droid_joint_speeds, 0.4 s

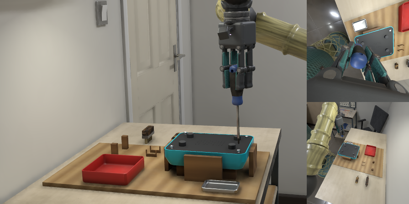R joints 110 19 104 112 -65 -100 -135, 508 113 1126, -1 1 -100, 80 -60 -1, 31. Torso joints 529. Base. Camera 394 1362 1339, 25 -95 -20, -97 -25 -4

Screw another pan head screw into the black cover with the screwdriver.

[0.05, 0.03, -0.12, 0.04, 0.00, 0.12, -0.03, 1.00, 0.000, 0.000, 0.000, 0.000]
